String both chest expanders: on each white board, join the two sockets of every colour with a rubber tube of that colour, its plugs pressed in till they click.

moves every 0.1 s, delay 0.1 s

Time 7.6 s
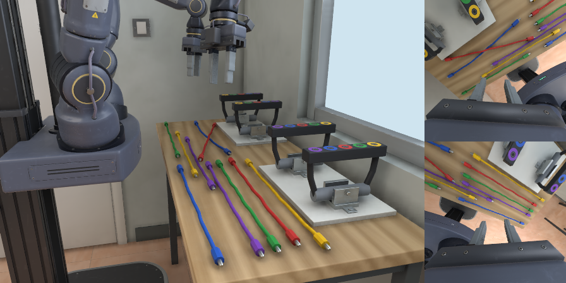C517 R504528455495597478574489434040e453439421 L482533556491600496455492411040e416442567

R491546502495482503500 L494541489505519501500
R491544502495482503500 L493539489505518501500
R491542502494482503500 L493537490506518502500
R492540502494482503500 L495535491507518502500e533513501
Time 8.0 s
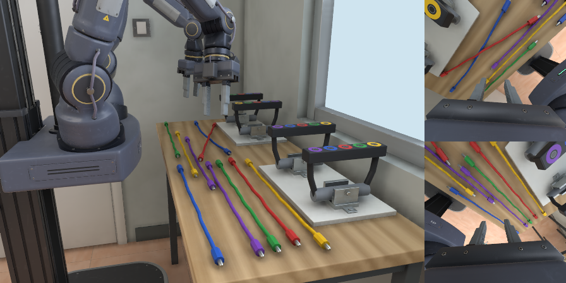C517 R501546456496595470588489454040e463442429 L480549552489599504435496424040e427445569

R493537502495482503500 L495533492509518502500
R493535502495482504500 L495531493509517502500
R494531501495483503500 L496528494510516503500
R495529501495483503500 L496526496510516504500
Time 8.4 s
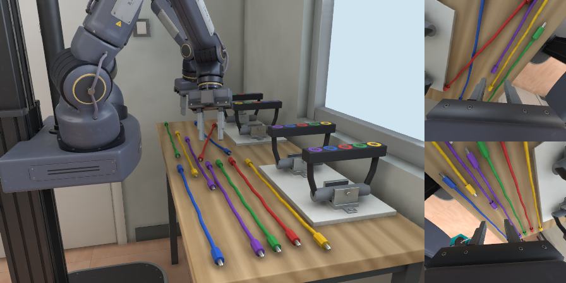C517 R498564457501592460598492483040e473448439 L477566548489597520416502446040e441451567

R497524501495483503500 L496521497511515504500
R497521500495483503500 L497518498511514505500
R498517500495484503500 L498515500512514506500
R499513499495485503500 L499512501511513506500
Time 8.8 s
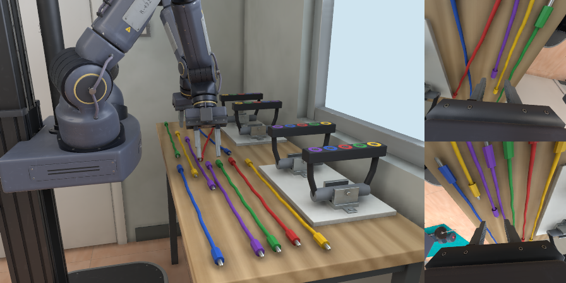C517 R496576457507589454599497509040e479454450 L476576547489592538406502467040e456457560

R500507500497490501500 L499506501507509503500
R499502500499497500500 L499501500503503501500
hold
hold
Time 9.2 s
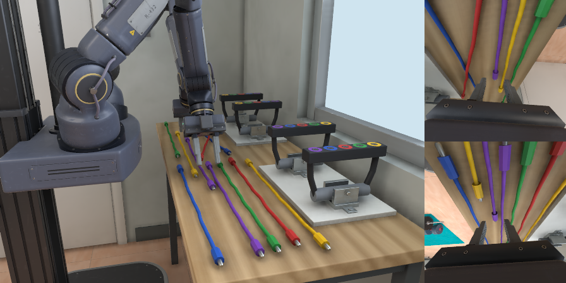C517 R496579457512587451597500524040e481457454 L476579547490587549402500480040e463461554

R499512497500500500474 L497511511500500500484
R499525494 L495523522
R499527495 L496526521
R500521498 L497522512
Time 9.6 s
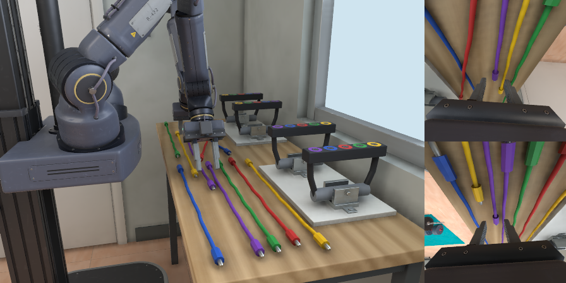C517 R496585456512587451597500524031e484461457 L475584552490586549402500480040e465464555

R499513500 L498515505
R499505500 L499508501
hold
hold
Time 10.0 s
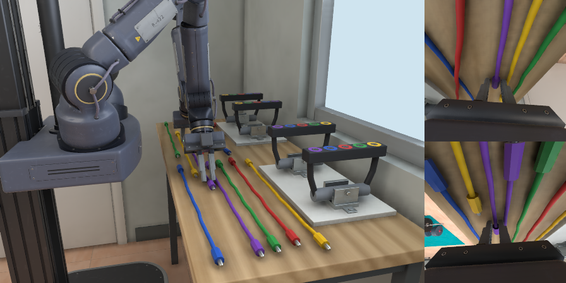C517 R496591456512587451597500523014e487466461 L475591555489586549402500480024e469469556

hold
R500500499500500500523 L499499500499500499476
hold
L499500500500500500500
hold
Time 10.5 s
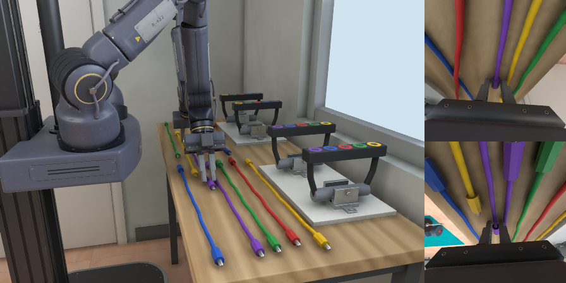C517 R496591456512587451597500523017e487466461 L474591556490587548402500480024e469469556

R500499500
hold
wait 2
R499500500500500500488
hold
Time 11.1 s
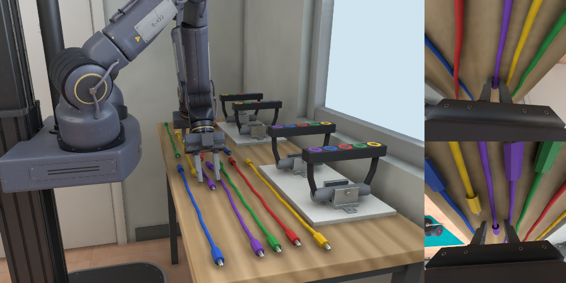C517 R496591456511587451597500523037e487466461 L474592556490587549402500480015e469469556

hold
hold
hold
hold
R500499493
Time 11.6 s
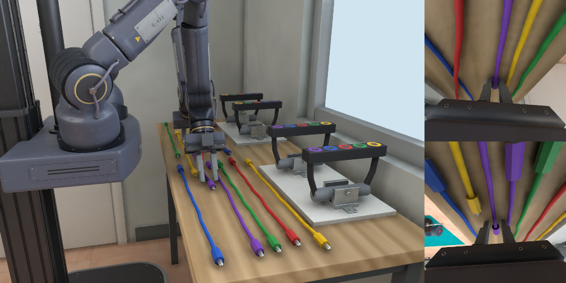C517 R496591456511587451597500523025e487466461 L474592556490587549402500480015e469469556

R503499483
R504500480
R503501487
R500500495
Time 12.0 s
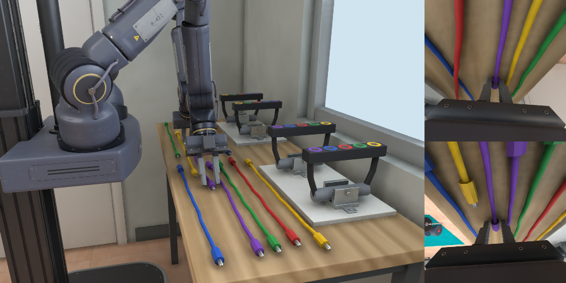C517 R498591450511587451597500523025e487465458 L474592555490587549402500480015e469469556

hold
hold
R500500500500500500475
hold
hold
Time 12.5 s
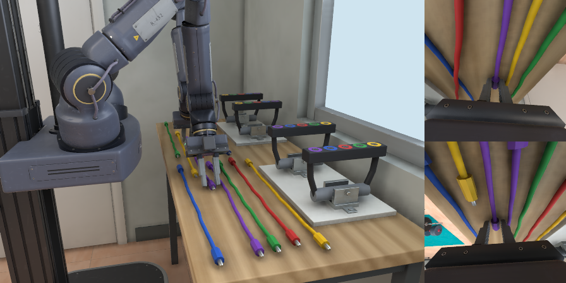C517 R498592449511587451597500523025e488465458 L474592555490587549402500480015e469469556

hold
hold
hold
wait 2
R499492499 L500492500
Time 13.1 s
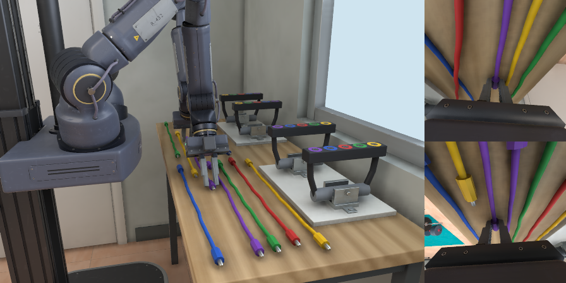C517 R498592449511587451597501523016e488465458 L474592555490587549402500480015e469469556

R499482501501500499500 L500482501499500499500
R499467510506502499500 L500467508495498497500
R501456520511505498500 L501456516491495494500
R506454529514506498500 L507454522489494492500
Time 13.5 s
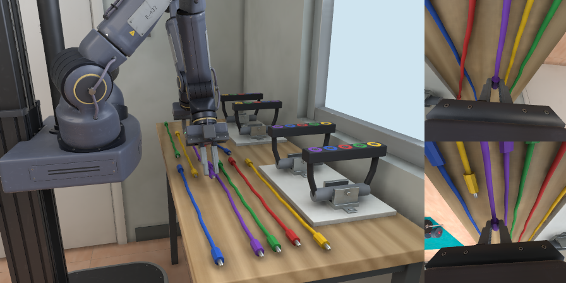C517 R498582452511589456598498521016e483459452 L475582558492589544403502478015e462462559

R512459536515506498500 L513459526489494492500
R518463542515506498500 L520464530488494491500
R520469544515505498500 L523469531488495491500
R522473546515505497500 L526472531488495491500
